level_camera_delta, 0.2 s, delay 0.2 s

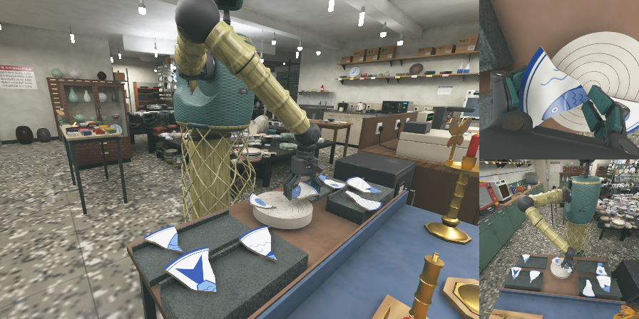R 238 355 773, 0 100 0, -98 0 -22, 98. Base. Camera 1213, 1 28 96, 100 -2 0

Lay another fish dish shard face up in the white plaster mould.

R500507498500501500489
